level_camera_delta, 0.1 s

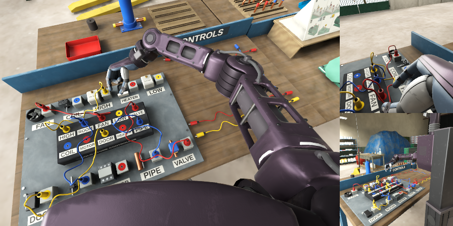R -183 427 317, -26 70 -67, -94 -1 35, 16, tips 12 19 105, 13 59 105, 6 36 63, -8 34 56, -18 33 50. Base. Head 0 62. Camera 608, 0 88 47, 100 0 0

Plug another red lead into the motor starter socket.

R528498504501501499501t500500500i500500501m500500500r500500500l500500499 B500500500 E501500
